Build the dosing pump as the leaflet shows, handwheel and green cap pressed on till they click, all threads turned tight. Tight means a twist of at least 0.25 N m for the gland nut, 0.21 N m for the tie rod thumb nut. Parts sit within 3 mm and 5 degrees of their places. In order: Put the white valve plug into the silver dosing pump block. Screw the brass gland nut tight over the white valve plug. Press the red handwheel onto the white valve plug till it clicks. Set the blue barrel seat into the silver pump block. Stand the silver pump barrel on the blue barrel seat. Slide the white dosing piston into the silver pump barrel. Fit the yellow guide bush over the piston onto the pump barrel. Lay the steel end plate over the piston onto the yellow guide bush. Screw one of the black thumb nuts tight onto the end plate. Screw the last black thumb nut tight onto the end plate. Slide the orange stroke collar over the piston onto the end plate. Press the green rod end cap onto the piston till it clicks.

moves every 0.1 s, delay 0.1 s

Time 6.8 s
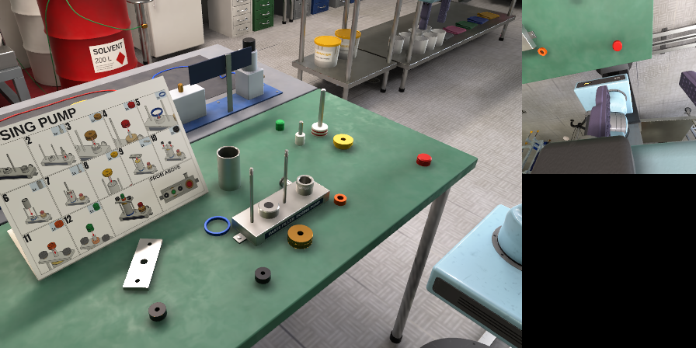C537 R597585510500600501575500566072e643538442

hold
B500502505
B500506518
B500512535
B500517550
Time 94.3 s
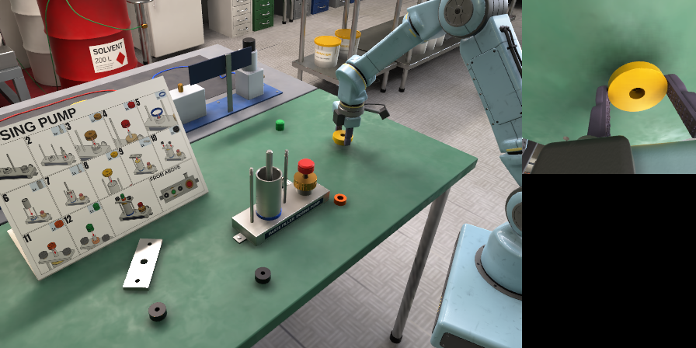C537 R560665510500600501477499597056e602561464

R469465454500499500500
R468468452
R467470452
R466470452
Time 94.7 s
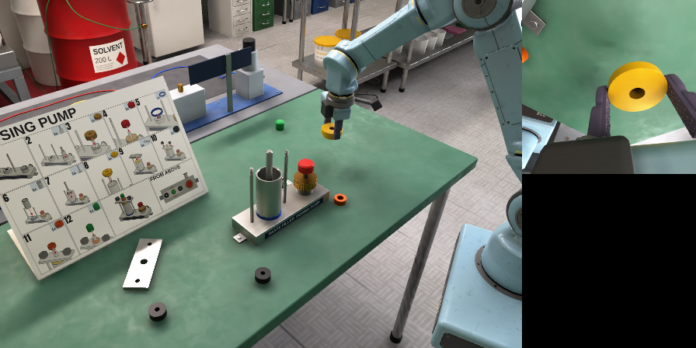C537 R548649491500600501476499597056e601552449

R467470452500499500500
R467470452
R466469451
R467470452499499499500
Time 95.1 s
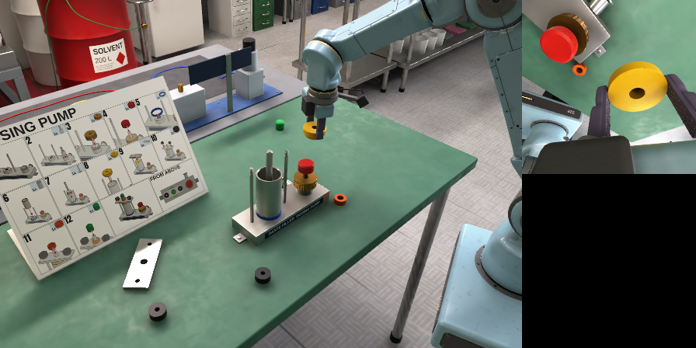C537 R533636469500600501475499597056e599548437

R467470452
R467471452500499500500
R468475453
R469480455
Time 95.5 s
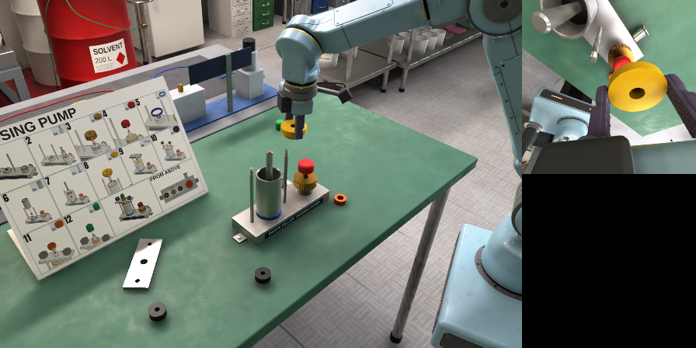C537 R518623448500600500474500597056e594548429

R474494464
R481506474499499500500
R490507487
R497503496
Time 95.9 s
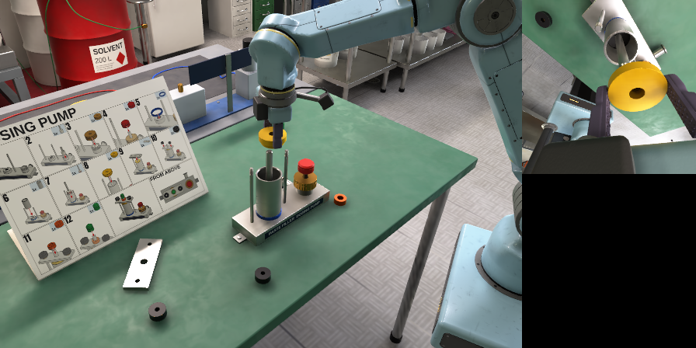C537 R507619432500600500473500596056e587551424

hold
hold
hold
hold
R501506500
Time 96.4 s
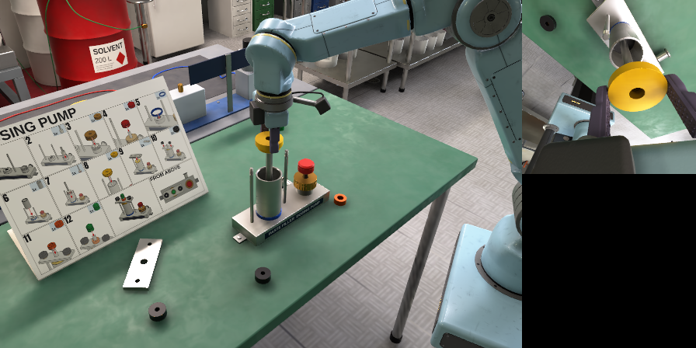C537 R507620431500600499473501596056e586551424

R501512500501500500500
R500520500
R500527500
R500530500
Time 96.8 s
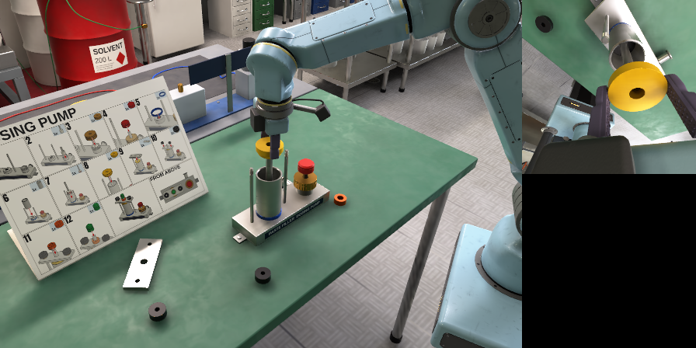C537 R507625431500600500473500596056e585552424

R500528501
R500522501
R500516500
R500513500499500500500
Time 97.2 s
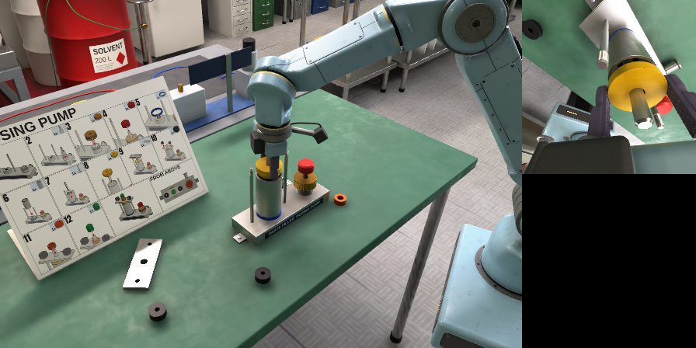C537 R507637431500600500473500596056e582554425

R500513500498500500500
R500512500
hold
hold
R500506500499500498500
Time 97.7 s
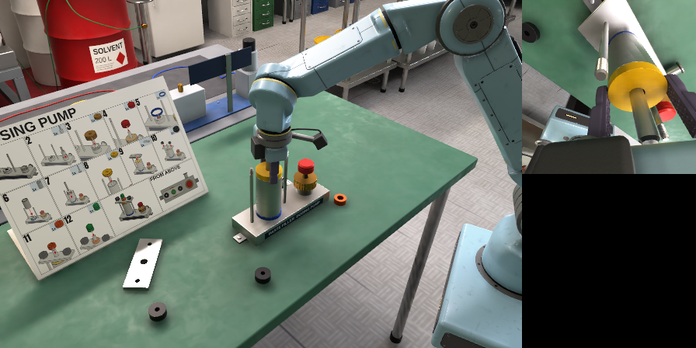C537 R507639431499600500473500596056e581555426

R501501499500500499510
R501500498500500499507
R501500497499500499509
hold
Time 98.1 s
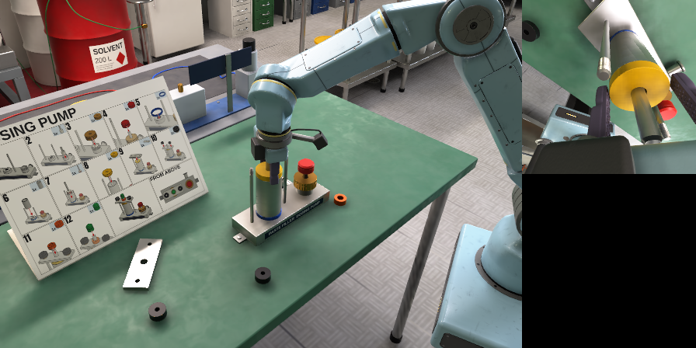C537 R507639430500600501473500596063e581555425

hold
hold
hold
R500484500
R497470498500501501500
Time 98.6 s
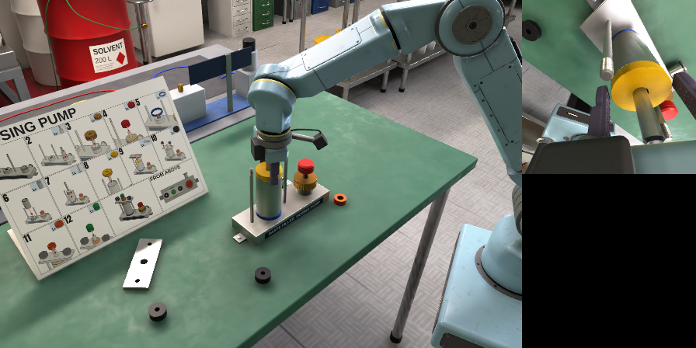C537 R507639430501600500473501596065e581555425

R484468493500502504500
R467478487499503507496
R453496481498505510500
R447512478497506512495
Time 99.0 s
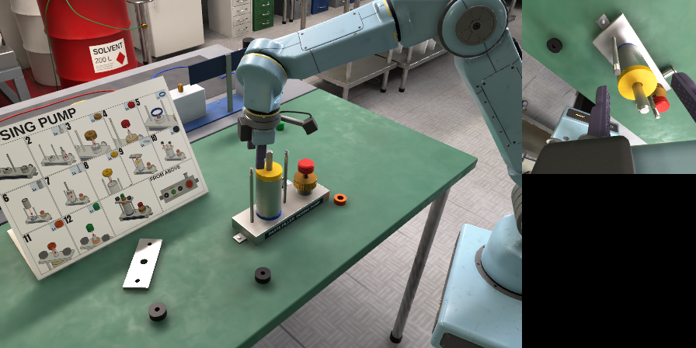C537 R497627426493600499477499597061e581554423

R444520477497506513500
R444522477498506513500e467528495
R445522477498507513500
R444523478498507513495
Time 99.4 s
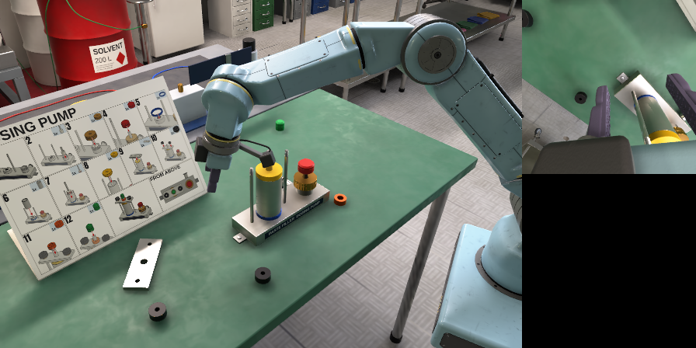C537 R473635416475597497486500599059e567565421

R444523477499506513500
R445524478500506513500
R448525479500506513500
R452528481499506512497
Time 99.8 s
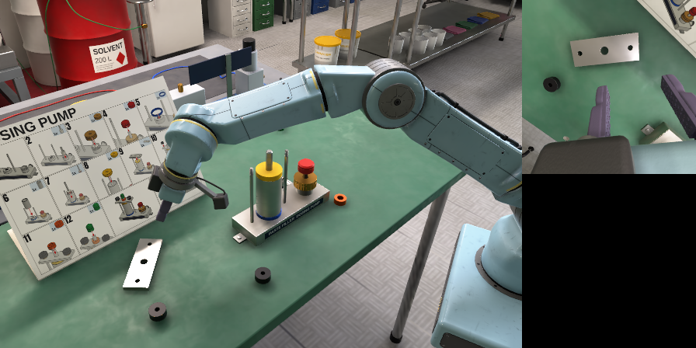C537 R449645406457590498495499600054e553581414

R458532483500505510500
R466536487500504508500
R477537491500503506500
R487535496
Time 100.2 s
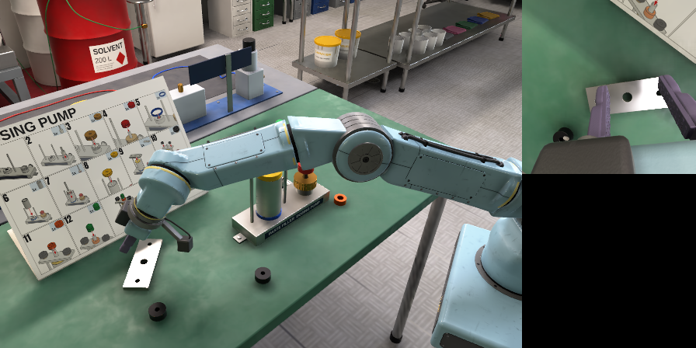C537 R433659399445584501502500600051e542602406

R494521498500500502500
R498507499
hold
hold
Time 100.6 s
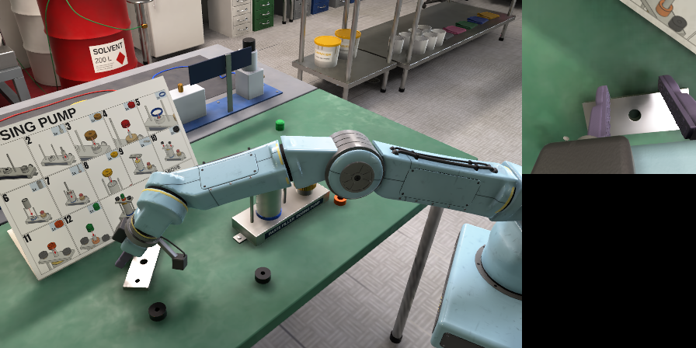C537 R431666398443582501502500600051e540610404

R500507500500501500500
R499513500500502501500
R500514499
R503510500
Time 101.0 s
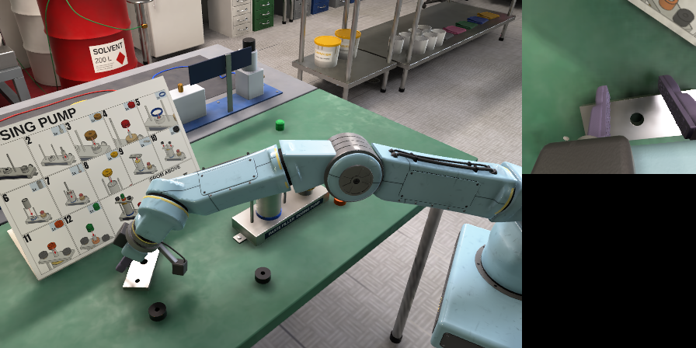C537 R430670398443582502504500600051e539611404

R509505500
R515502500
R522501499
R527503498
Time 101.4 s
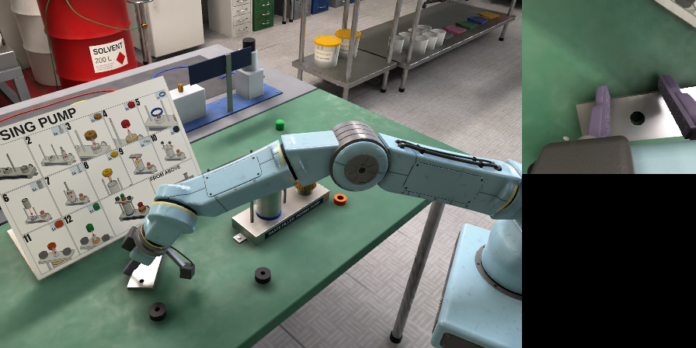C537 R435671398442582502504500600051e541606404

R529503498
R526503499
R516503499
R507504499
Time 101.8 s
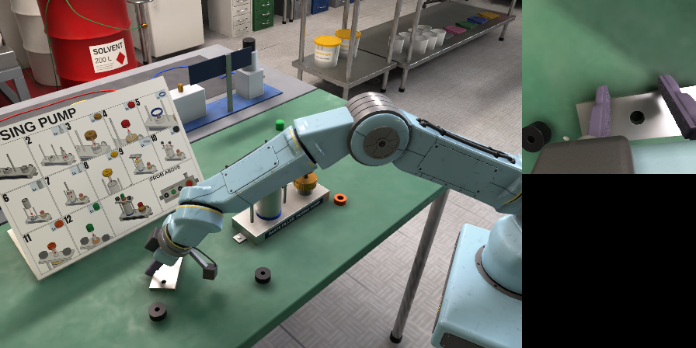C537 R445671397442581502504500600051e547592404

hold
R501503500
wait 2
R501493500500499499500
R502478499500496498503
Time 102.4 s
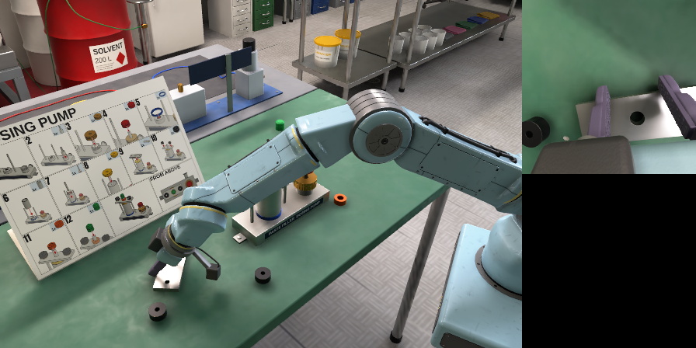C537 R446671397442582502504500600051e547591404

R505469500500488495503
R509472500501478491500
R511480501501472489500
R513488501502469488500e498511533
